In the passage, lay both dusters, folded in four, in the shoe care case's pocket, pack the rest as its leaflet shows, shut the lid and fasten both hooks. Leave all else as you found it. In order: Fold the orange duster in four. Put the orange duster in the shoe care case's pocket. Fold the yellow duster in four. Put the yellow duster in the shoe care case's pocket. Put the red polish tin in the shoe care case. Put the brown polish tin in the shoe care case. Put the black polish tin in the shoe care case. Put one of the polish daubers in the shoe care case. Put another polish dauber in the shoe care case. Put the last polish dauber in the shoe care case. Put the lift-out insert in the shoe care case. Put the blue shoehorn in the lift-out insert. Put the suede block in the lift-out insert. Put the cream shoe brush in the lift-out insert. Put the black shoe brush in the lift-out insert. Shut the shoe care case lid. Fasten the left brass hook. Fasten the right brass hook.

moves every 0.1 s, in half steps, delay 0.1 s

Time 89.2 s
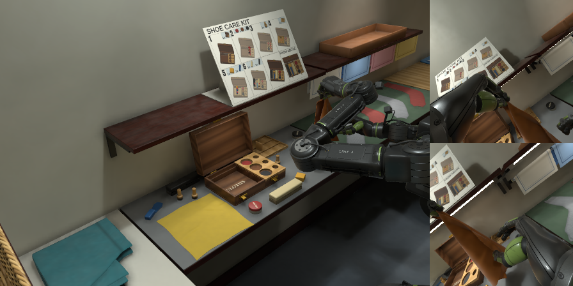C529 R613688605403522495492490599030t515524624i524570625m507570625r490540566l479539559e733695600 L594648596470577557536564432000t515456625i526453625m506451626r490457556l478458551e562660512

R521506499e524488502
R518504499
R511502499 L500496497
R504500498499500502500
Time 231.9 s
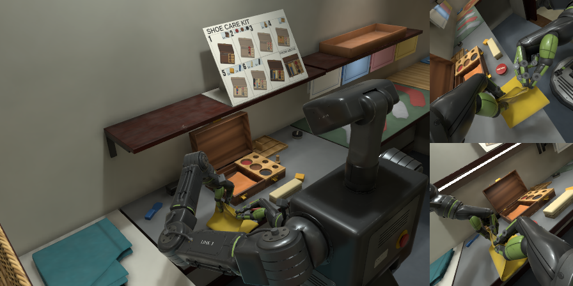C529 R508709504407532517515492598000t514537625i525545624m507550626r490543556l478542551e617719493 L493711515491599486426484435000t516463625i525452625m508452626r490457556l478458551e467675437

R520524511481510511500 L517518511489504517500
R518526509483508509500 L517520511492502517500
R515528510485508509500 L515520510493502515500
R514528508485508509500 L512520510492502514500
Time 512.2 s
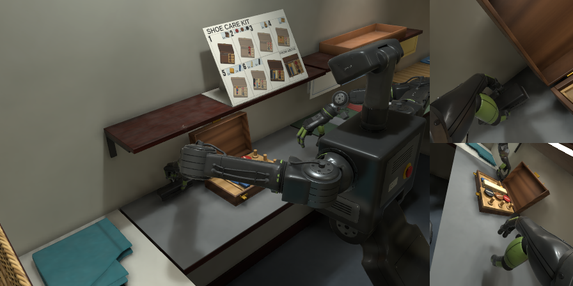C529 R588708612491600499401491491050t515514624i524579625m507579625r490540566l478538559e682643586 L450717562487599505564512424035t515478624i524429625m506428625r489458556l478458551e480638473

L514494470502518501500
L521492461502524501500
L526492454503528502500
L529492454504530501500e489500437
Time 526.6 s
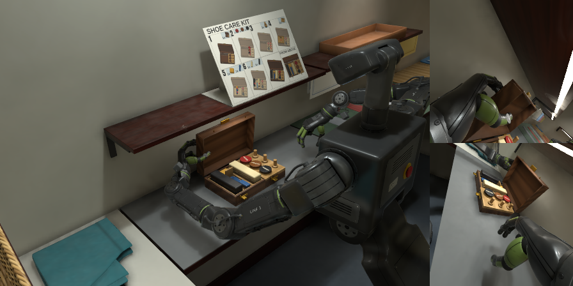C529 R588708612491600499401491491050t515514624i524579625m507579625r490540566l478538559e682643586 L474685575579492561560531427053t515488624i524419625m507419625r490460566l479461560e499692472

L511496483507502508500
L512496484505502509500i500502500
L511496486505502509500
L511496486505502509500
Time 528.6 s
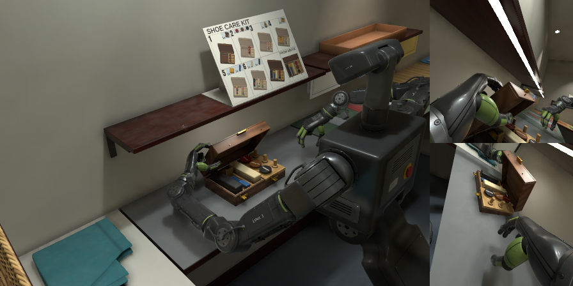C529 R588708612491600499401491491050t515514624i524579625m507579625r490540566l478538559e682643586 L486686563583512555536563431054t515488624i523419625m507419625r490460566l479461560e501698464

hold
hold
L501498496502500501500
L502500491502500504500
L503502490502502504500
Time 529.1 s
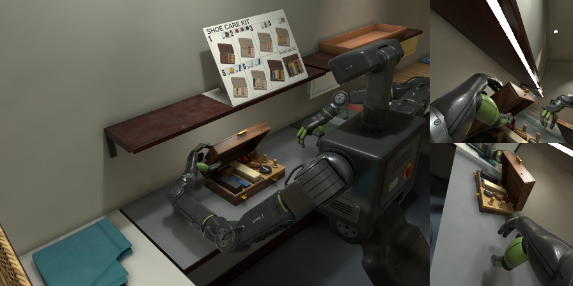C529 R588708612491600499401491491050t515514624i524579625m507579625r490540566l478538559e682643586 L486686562583512554536564432054t515488624i524419625m507419625r490460566l479461560e501698464

L506502489503502505500
L509504489505502509500
L511506486504502511500
L511506486504502511500
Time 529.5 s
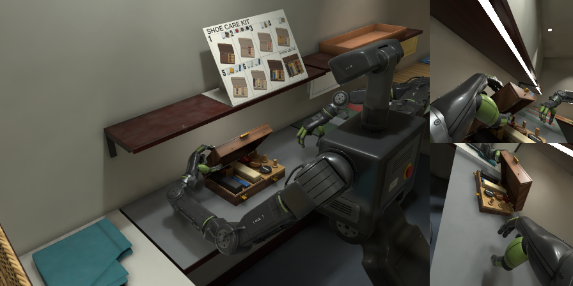C529 R588708612491600499401491491050t515514624i524579625m507579625r490540566l478538559e682643586 L488688560583515554531568433054t515488624i524419625m507419625r490460566l479461560e501698463

L511506486506504512500
L512508484507504513500e496498492
L512510484506502515500
L511510486504502514500
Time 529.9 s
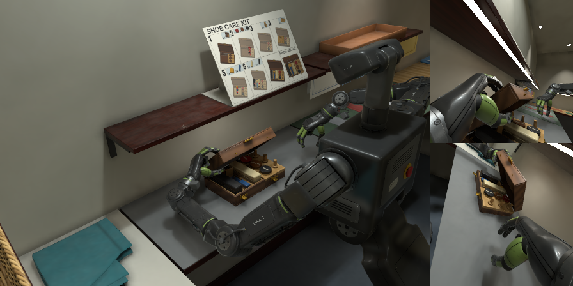C529 R588708612491600499401491491050t515514624i524579625m507579625r490540566l478538559e682643586 L490690557582521553522573435054t515488624i524419625m507419625r490460566l479461560e501699461

L511510486506502512500
L511508486506502512500
L511510486504502514500
L510512488504502514500
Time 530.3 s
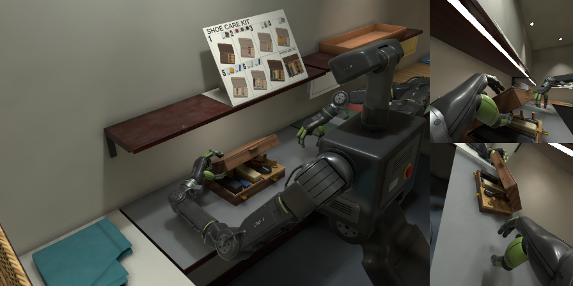C529 R588708612491600499401491491050t515514624i524579625m507579625r490540566l478538559e682643586 L493693555581527552514577438054t515488624i524419625m507419625r490460566l479461560e502700459

L510512488506502512500
L508510486506502512500
L507510488506502512500t500499500
L507510491504502511500
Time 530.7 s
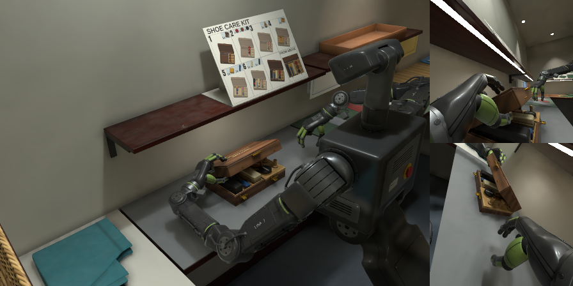C529 R588708612491600499401491491050t515514624i524579625m507579625r490540566l478538559e682643586 L495696553578533552505580441054t515488624i524419625m507419625r490460566l479461560e502700457

L506510492504502508500
L505506491504502508500
L503504493502500507500
L502502494502500504500
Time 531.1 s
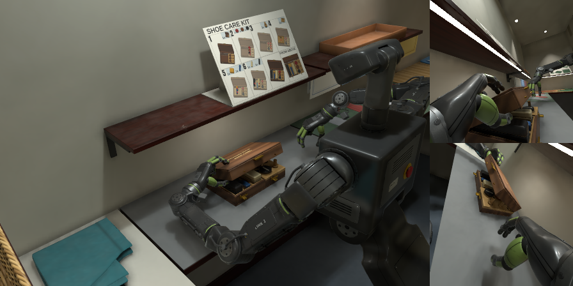C529 R588708612491600499401491491050t515514624i524579625m507579625r490540566l478538559e682643586 L496699551577537553499582443054t515488624i524419625m507419625r490460566l479461560e502701457

L502502497
hold
Lt500498501
L500498497
hold
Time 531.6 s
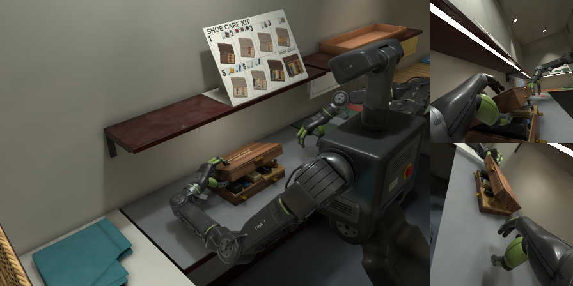C529 R588708612491600499401491491050t515514624i524579625m507579625r490540566l478538559e682643586 L496699551576538553498582443054t515488625i524419625m507419625r490460566l479461560e503701456

hold
L501500496500500503500
L502502497502500504500
L504506495503500505500t500499499
L504510495502500507500
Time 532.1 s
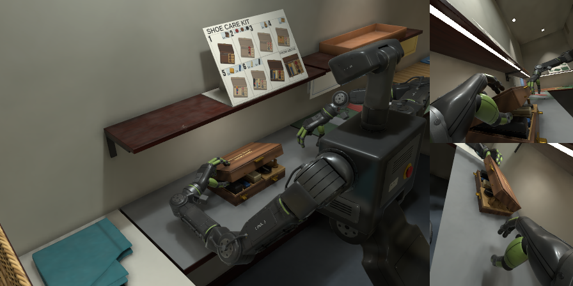C529 R588708612491600499401491491050t515514624i524579625m507579625r490540566l478538559e682643586 L496700551575539553497583444054t515488625i524419625m507419625r490460566l479461560e503701456

L505510494502500507500
L505508494504500508500
L502508494504500508500
L502508494502502507500
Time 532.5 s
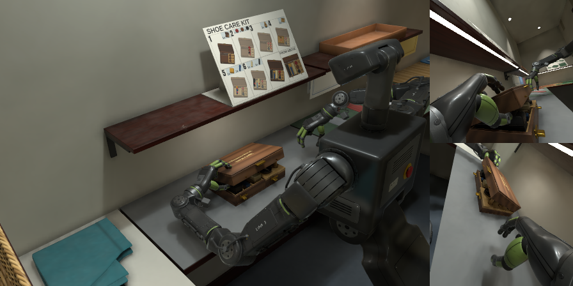C529 R588708612491600499401491491050t515514624i524579625m507579625r490540566l478538559e682643586 L497703550573542554492584446054t515488624i524419625m507419625r490460566l479461560e503702455

L504508495502502504500
L502506497502500504500t501499500
L501506496502498504500
L501504496502500504500
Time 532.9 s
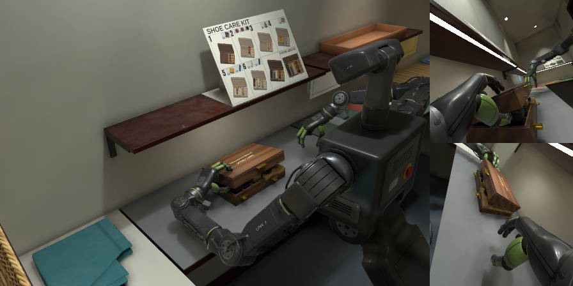C529 R588708612491600499401491491050t515514624i524579625m507579625r490540566l478538559e682643586 L498705550572544554488584447054t515488624i524419625m507419625r490460566l479461560e504702455

L502506497502500504500
L502506497503500502500
L501504496503500502500
L499502494
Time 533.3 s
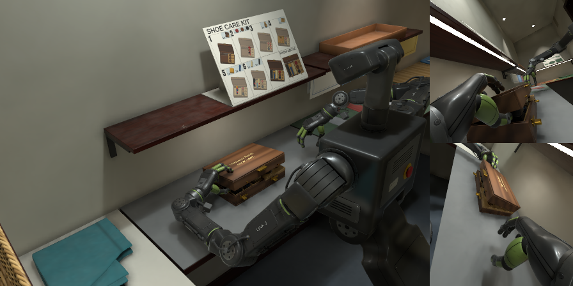C529 R588708612491600499401491491050t515514624i524579625m507579625r490540566l478538559e682643586 L498707550570545555486585449054t515488624i524419625m507419625r490460566l479461560e504703455

L498500493
L497500495t500498500
L497500495
L497498495
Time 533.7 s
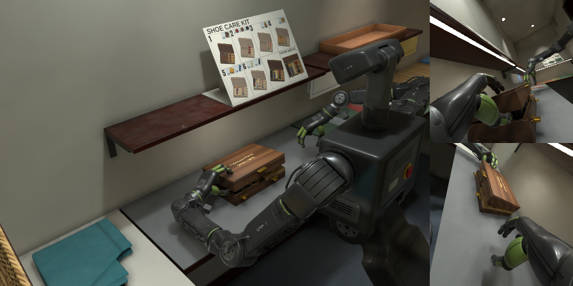C529 R588708612491600499401491491050t515514624i524579625m507579625r490540566l478538559e682643586 L498707549570545555486585449054t515488624i524419625m507419625r490460566l479461560e504703455

L495498493
L495500493
L497500495t499499500
L497500495
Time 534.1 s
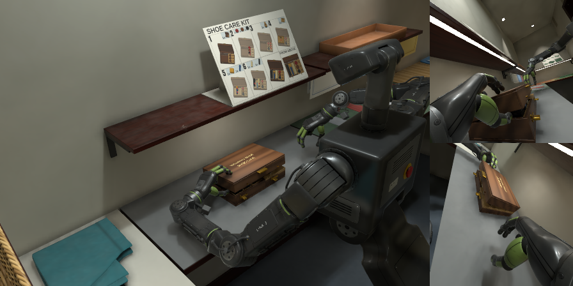C529 R588708612491600499401491491050t515514624i524579625m507579625r490540566l478538559e682643586 L497708548570545555486585449054t515488624i524419625m507419625r490460566l479461560e504702455

L497500495
L495498493
L495498491
L493498489t501500500
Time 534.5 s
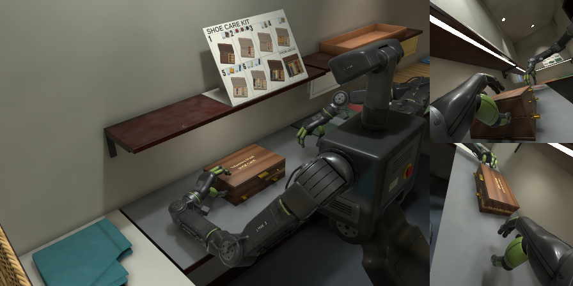C529 R588708612491600499401491491050t515514624i524579625m507579625r490540566l478538559e682643586 L496708547570545555486585449053t514487624i524419625m507419625r490460566l479461560e504702455

L495498491
L495498493
Lt500501500
hold
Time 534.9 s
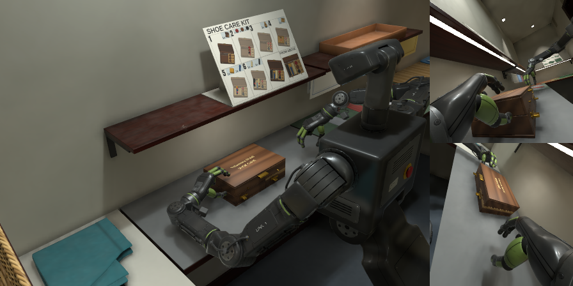C529 R588708612491600499401491491050t515514624i524579625m507579625r490540566l478538559e682643586 L494708546570545555486585449053t515487624i524419625m507419625r490460566l479461560e503702454

hold
L501498493t500512500i500489500m500488500
L502498488t500517500i500484500m500483500
L504500483500496503500i500486500
L509500476503492505500e507508459
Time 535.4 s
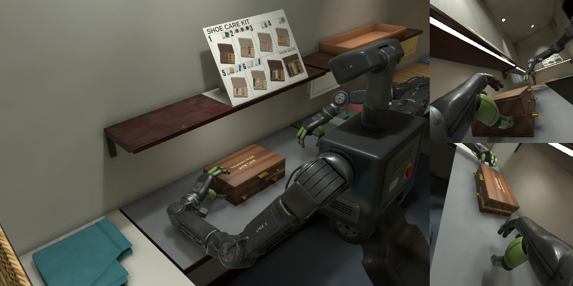C529 R588708612491600499401491491050t515514624i524579625m507579625r490540566l478538559e682643586 L495708545570545556486585449080t515501625i524406625m507405626r490460566l479461560e503702453

L515500471505488509500e515514446
L519500469506482512500
L519500469506478515500
L522502469508476516500
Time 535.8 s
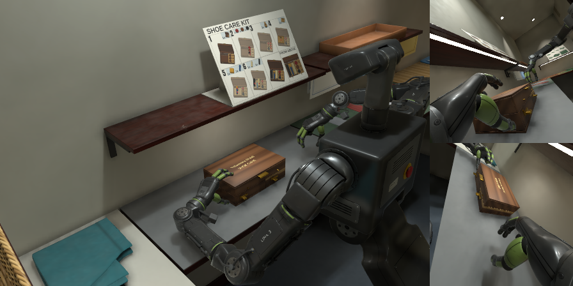C529 R588708612491600499401491491050t515514624i524579625m507579625r490540566l478538559e682643586 L498708540559548564485585450088t515505624i524402625m507402625r490460566l479461560e507705442

L524504473509476517500
L526504480509478517500
L529504490508478516500
L531506497508476516500
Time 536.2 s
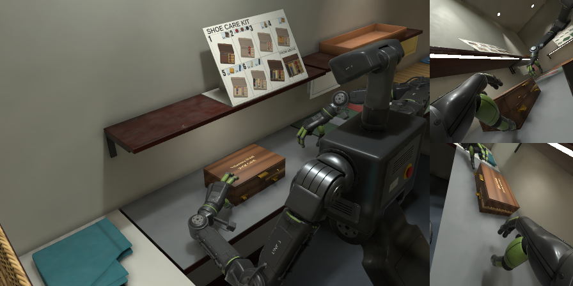C529 R588708612491600499401491491050t515514624i524579625m507579625r490540566l478538559e681643586 L503709535540551576482586452088t515505624i524402625m507402625r490460566l479461560e516709429

L534508502509476515500
L535508505508476516500e554516477
L536508506508476516500e556514481
L536508506508478516500
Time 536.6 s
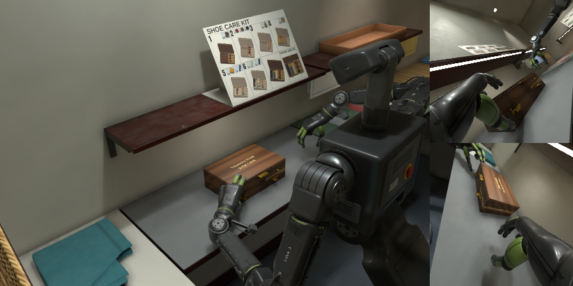C529 R588708612491600499401491491050t515514624i524579625m507579625r490540566l478538559e681644586 L509711537519550585479586454088t515505624i524402625m507402625r490460566l479461560e528713422

L533510506508478516500
L533510506508478516500
L528506507507482513500
L521504509505486509500
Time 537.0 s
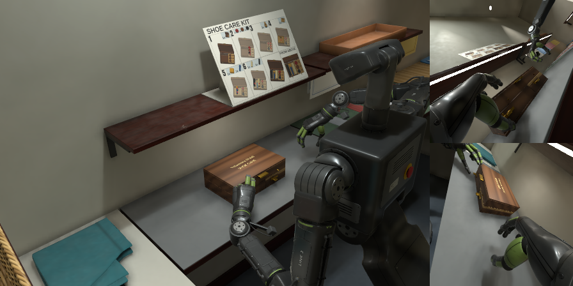C529 R588708612491600499401491491050t515514624i524579625m507579625r490540566l478538559e681643586 L516713538498546589477586455088t515505624i524402625m507402625r490460566l479461560e542716420

L511502509503492505500
L504498508
L501498506500500500500
L499498504
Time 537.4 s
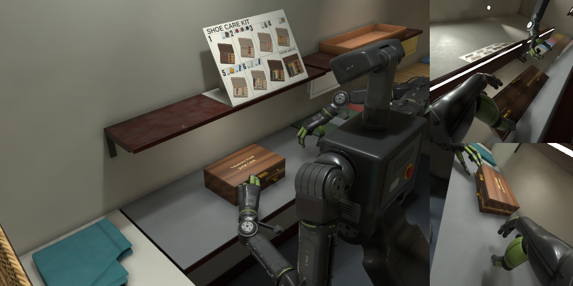C529 R588708611491600499401491491050t515514624i524579625m507579625r490540566l478538559e681643586 L518713541492544590476586456088t515505624i524402625m507402625r490460566l479461560e549718422

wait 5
L498500499
hold
hold
hold
L499498502
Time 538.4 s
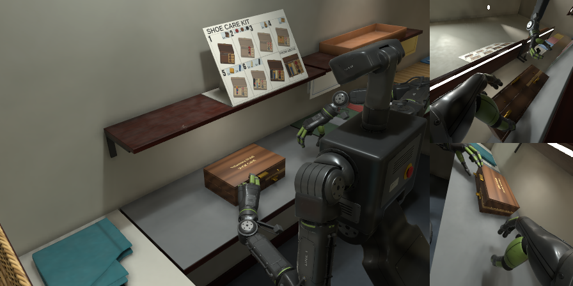C529 R588708611491600499401491491050t515514624i524579625m507579625r490540566l478538559e681643586 L518714541492544590476586456088t515505624i524402625m507402625r490460566l479461560e549718423

L496498505
L494500508
L493500509
L493498509
